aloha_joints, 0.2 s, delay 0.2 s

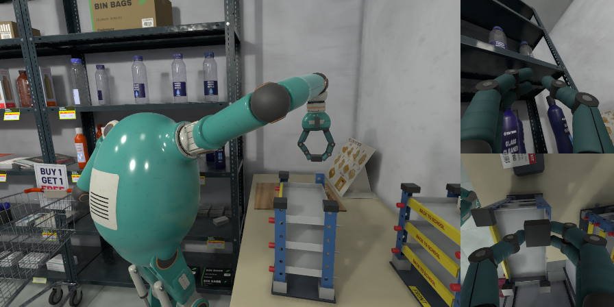R joints 91 129 -73 110 111 -96 70, 258 -543 340, 1 -3 -100, 40 -91 4, 29, tips 0 -23 145, 12 23 146, -12 23 146. L joints -19 30 -9 128 17 54 71, 286 248 320, 50 -25 83, -5 -96 -27, 13, tips 0 15 145, 12 -15 146, -12 -15 146. Torso joints 478. Base. Camera -585 -827 539, 77 60 -21, 60 -80 -3
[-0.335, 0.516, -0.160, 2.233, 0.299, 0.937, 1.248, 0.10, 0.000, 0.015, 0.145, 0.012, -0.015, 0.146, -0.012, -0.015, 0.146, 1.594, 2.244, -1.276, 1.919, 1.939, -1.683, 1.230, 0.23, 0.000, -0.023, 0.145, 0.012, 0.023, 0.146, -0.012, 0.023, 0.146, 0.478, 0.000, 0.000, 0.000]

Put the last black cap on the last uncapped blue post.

[-0.335, 0.515, -0.160, 2.235, 0.299, 0.937, 1.247, 0.10, 0.000, 0.015, 0.145, 0.012, -0.015, 0.146, -0.012, -0.015, 0.146, 1.551, 2.286, -1.378, 1.928, 1.911, -1.555, 1.159, 0.11, 0.000, 0.002, 0.134, 0.012, 0.002, 0.138, -0.012, 0.001, 0.138, 0.478, 0.000, 0.000, 0.000]
